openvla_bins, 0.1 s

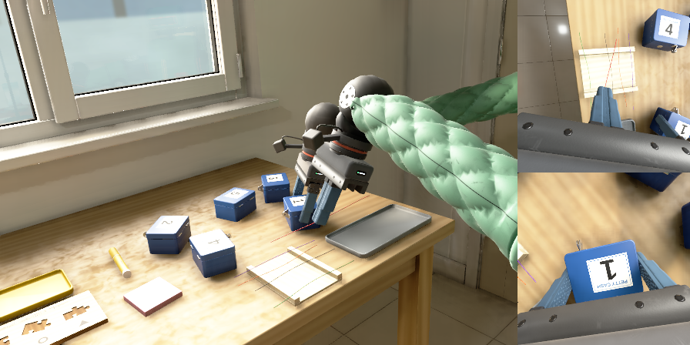R 96 84 993, -24 93 28, -12 -32 94, 90. L 108 77 743, -32 91 27, -32 -37 87, 0. Camera 448, -9 -94 -33

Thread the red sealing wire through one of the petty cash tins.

127 124 126 128 128 128 185 128 128 128 128 128 128 0
